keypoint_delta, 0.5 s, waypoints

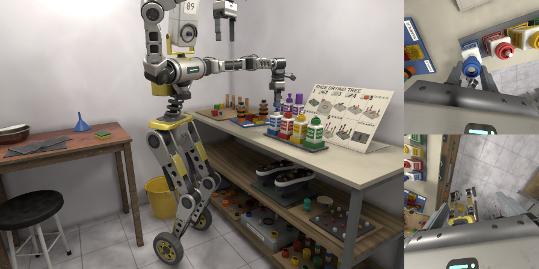R 93 -60 1043, 0 100 0, -50 0 -86, 110. L 395 267 1378, 0 100 0, -6 0 -100, 40. Base. Camera 1231, -1 30 96, 100 4 0

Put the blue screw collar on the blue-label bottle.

R500500500 L500535499501501506500501494 B500500500
